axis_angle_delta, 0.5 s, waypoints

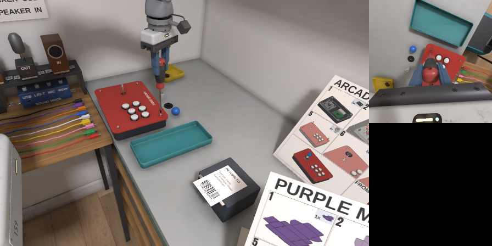R 583 252 231, 1 0 -100, -90 -44 -1, 31. Base. Camera 319 -346 554, 40 66 -63, 88 -48 6

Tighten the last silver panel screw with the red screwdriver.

position: 0.0 0.0 -0.7; rotation: -0.01 0.02 -1.00 6.4; gripper: 2.2
base: 0.0 0.0 0.0
